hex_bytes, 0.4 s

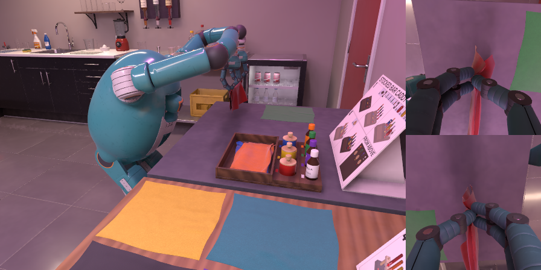R 123 317 1342, 0 100 0, -95 0 32, 0, tips 0 -5 143, 12 5 144, -12 6 145. L 180 318 1522, 1 100 0, 95 -1 -31, 0, tips 0 6 143, 12 -7 145, -12 -6 145. Base. Camera 485, -1 38 92, 100 2 0

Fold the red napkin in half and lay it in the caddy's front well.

BBE7BB7F2800800800FFF8008008008008008008008008004378427ED800800800FFF800800800800800800800800800800800800
